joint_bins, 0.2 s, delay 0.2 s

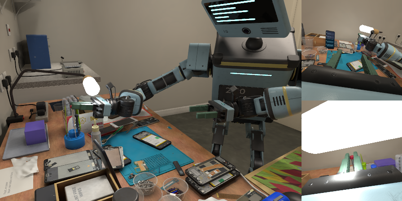R joints 58 59 -21 93 -39 -51 -88, 646 -614 922, 77 -60 21, -62 -79 0, 13. L joints 126 8 -113 109 -27 -47 -60, 492 -194 898, 51 -86 -1, -86 -51 0, 60. Torso joints 283. Camera 1232 -104 1169, -90 -33 -30, -34 94 0

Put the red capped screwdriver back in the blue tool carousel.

129 129 128 129 129 128 127 0 128 128 128 128 128 128 128 139 128
